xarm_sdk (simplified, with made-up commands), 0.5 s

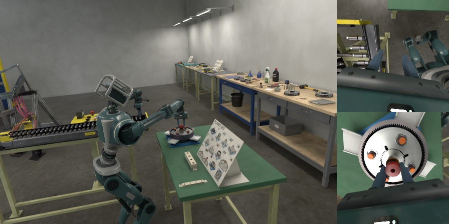R 577 -31 130, 0 1 -100, -86 50 0, 36. L 342 297 202, 0 -1 -100, -50 -86 1, 50. Base. Camera -358 -1586 819, 45 85 -29, 87 -49 -8
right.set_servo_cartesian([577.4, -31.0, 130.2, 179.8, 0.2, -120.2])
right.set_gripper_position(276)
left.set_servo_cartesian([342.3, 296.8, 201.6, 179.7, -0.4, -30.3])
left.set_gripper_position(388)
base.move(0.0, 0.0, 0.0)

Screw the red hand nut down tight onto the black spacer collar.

right.set_servo_cartesian([578.1, -30.3, 130.2, 179.8, 0.2, -120.2])
right.set_gripper_position(361)
left.set_servo_cartesian([342.2, 296.6, 201.7, 179.7, -0.4, -30.3])
base.move(0.2, 0.0, 0.0)
